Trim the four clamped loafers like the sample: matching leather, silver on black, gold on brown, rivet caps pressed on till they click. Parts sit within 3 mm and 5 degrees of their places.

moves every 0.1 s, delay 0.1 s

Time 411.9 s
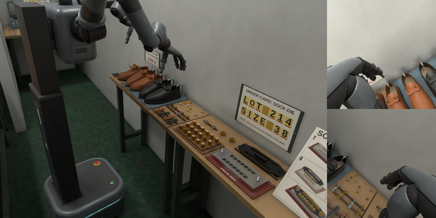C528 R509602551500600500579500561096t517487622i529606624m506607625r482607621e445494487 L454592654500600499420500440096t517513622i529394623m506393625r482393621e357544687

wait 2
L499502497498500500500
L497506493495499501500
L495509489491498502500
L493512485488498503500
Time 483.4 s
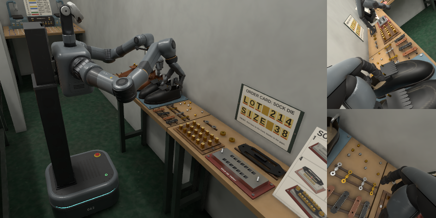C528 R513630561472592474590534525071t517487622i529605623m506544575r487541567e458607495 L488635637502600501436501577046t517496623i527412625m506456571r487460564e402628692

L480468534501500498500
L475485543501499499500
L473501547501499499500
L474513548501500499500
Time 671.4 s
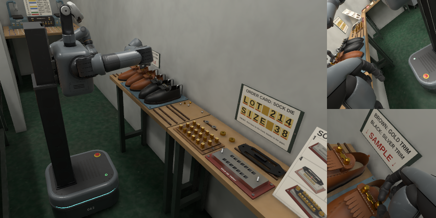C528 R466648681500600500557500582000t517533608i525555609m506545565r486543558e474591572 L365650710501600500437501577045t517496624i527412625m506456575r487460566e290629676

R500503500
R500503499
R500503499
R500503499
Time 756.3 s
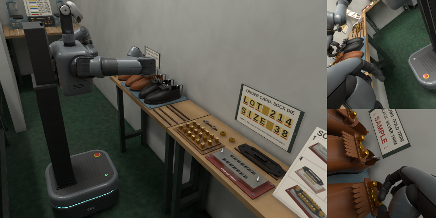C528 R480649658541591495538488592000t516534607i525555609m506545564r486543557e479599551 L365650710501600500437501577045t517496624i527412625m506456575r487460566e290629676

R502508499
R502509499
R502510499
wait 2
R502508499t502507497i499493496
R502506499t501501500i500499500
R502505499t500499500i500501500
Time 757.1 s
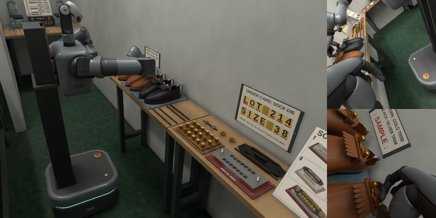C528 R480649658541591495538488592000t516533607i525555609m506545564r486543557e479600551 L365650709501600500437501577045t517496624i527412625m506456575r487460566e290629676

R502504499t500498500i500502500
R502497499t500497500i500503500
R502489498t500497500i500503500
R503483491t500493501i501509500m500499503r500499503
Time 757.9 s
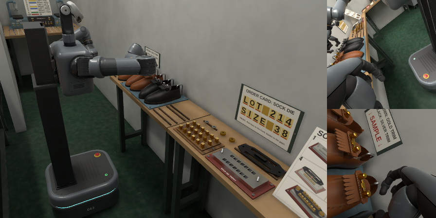C528 R483642651541591494538489592019t517521607i526571609m506543570r487541562e479596542 L365650710501600500437501577045t517496624i527412625m506456575r487460566e290629676

R515490454e487488451
R515490454r500500502e483490450
R516489454e478487452
R516489453
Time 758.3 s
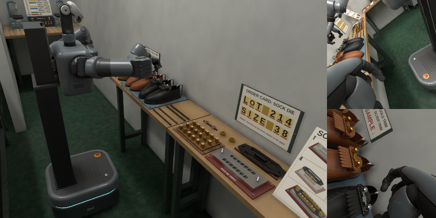C528 R491637628541591495538489592027t518516607i527576609m506543575r487541567e471589515 L365650710501600500437501577045t517496624i527412625m506456575r487460566e290629676

R515489454
R515490456
R514491460
R512492466
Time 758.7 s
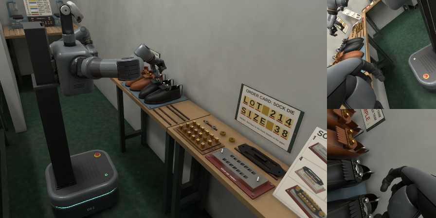C528 R498633609541591495538489592027t518516607i527576609m506543575r487541567e458584497 L365650710501600500437501577045t517496624i527412625m506456575r487460566e290629676

R510493472
R507495479
R505497485
R503498492
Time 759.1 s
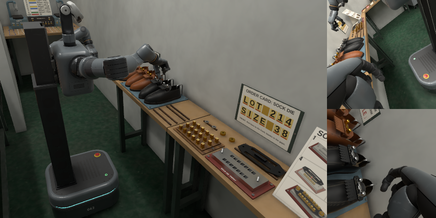C528 R502630598541591494538489592027t518516607i527576609m506543575r487541567e449581491 L365650710501600500437501577045t517496624i527412625m506456575r487460566e290629676

hold
hold
hold
hold
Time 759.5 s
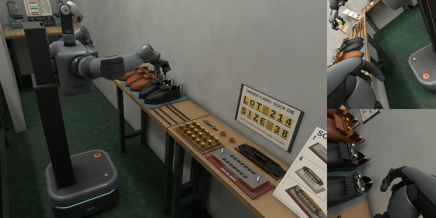C528 R503630597540591494538489592027t518516607i527576609m506543575r487541567e449581490 L365650710501600500437501577045t517496624i527412625m506456575r487460566e290629676

hold
hold
hold
hold
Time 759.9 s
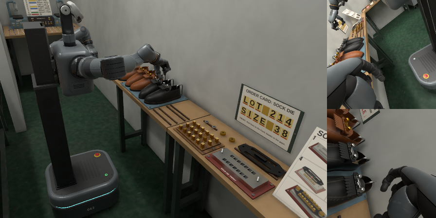C528 R503630597540591494538489592027t518516607i527576609m506543575r487541567e449581490 L365650710501600500437501577045t517496624i527412625m506456575r487460566e290629676

hold
hold
hold
hold
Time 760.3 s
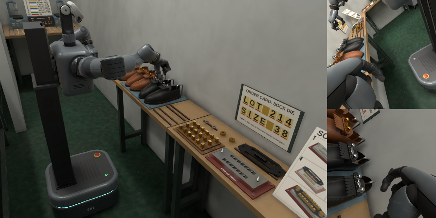C528 R503630597541591494538489592027t518516607i527576609m506543575r487541567e449581491 L365650710501600500437501577045t517496624i527412625m506456575r487460566e290629676

done
